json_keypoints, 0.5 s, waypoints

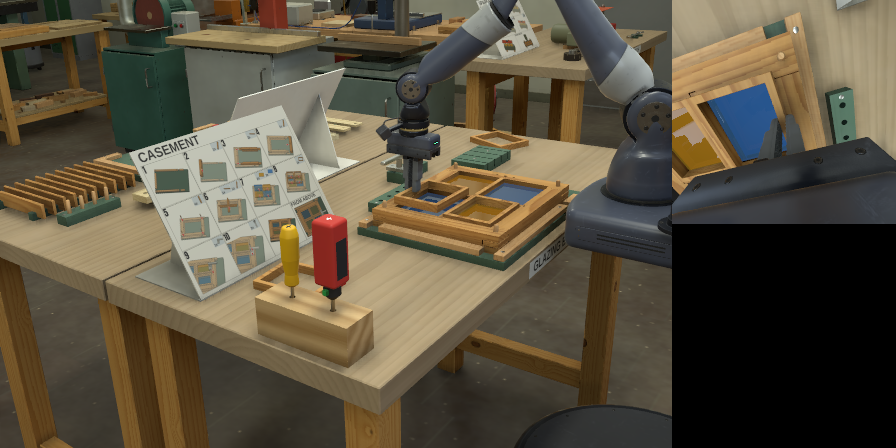R 504 183 87, 1 2 -100, 100 0 1, 9. Base. Camera -342 1530 642, 58 -73 -38, -79 -61 -4
{"arm": {"points": [502.6, 181.6, 207.0, 489.7, 183.4, 86.9, 518.6, 183.5, 87.2]}, "base": [0.0, 0.0, 0.000]}

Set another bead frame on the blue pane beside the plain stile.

{"arm": {"points": [498.2, 177.2, 202.8, 492.2, 181.0, 82.6, 512.2, 181.0, 83.2]}, "base": [0.0, -0.1, 0.000]}
